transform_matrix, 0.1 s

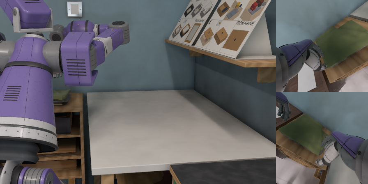R 453 37 169, -15 2 -99, 96 24 -14, 55, tips 15 12 124, 21 82 125, 4 81 125, -12 82 122. L 445 259 137, -8 -3 -100, -98 -16 9, 29, tips 15 -25 124, 21 -69 125, 4 -71 125, -13 -70 122. Base. Camera -1175 -477 463, 97 6 -22, 6 -100 1
right matrix: -0.235 0.961 -0.147 0.453 0.971 0.240 0.019 0.037 0.054 -0.139 -0.989 0.169; gripper: 0.055; thumb: 0.015 0.012 0.124; index: 0.021 0.082 0.125; middle: 0.004 0.081 0.125; ring: -0.012 0.082 0.122
left matrix: 0.159 -0.984 -0.082 0.445 -0.987 -0.157 -0.035 0.259 0.021 0.087 -0.996 0.137; gripper: 0.029; thumb: 0.015 -0.025 0.124; index: 0.021 -0.069 0.125; middle: 0.004 -0.071 0.125; ring: -0.013 -0.070 0.122
base: 0.000 0.000 0.000

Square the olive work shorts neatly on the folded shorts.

right matrix: -0.235 0.961 -0.147 0.453 0.971 0.240 0.019 0.037 0.053 -0.139 -0.989 0.169; thumb: 0.015 0.012 0.125; index: 0.021 0.081 0.125; middle: 0.005 0.082 0.125
left matrix: 0.150 -0.987 -0.058 0.454 -0.988 -0.149 -0.032 0.267 0.023 0.062 -0.998 0.125; gripper: 0.024; thumb: 0.016 -0.032 0.123; index: 0.021 -0.066 0.124; middle: 0.004 -0.068 0.125; ring: -0.013 -0.071 0.122
